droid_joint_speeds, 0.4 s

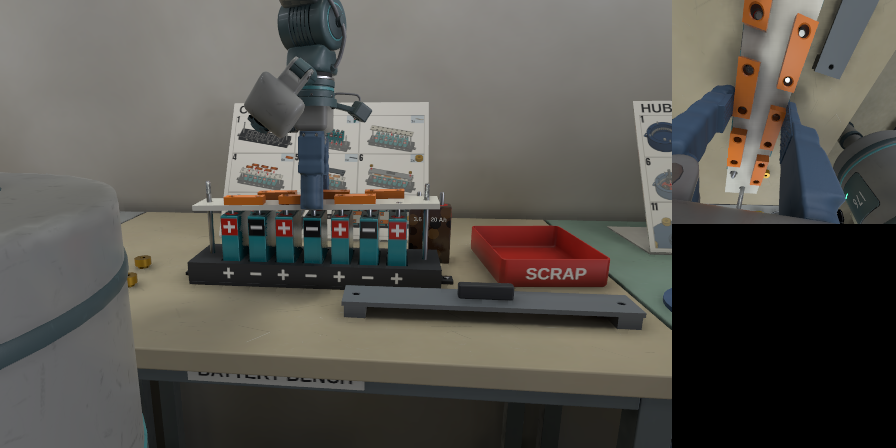R joints 39 40 107 -4 38 -112, 417 -327 930, -11 3 -99, -97 23 11, 57. Torso joints 264. Base. Camera -311 -275 1079, 96 -11 -25, -12 -99 -1

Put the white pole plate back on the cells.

[-0.01, 0.04, -0.01, -0.03, -0.03, 0.04, 0.43, 0.000, 0.000, 0.000, 0.000]
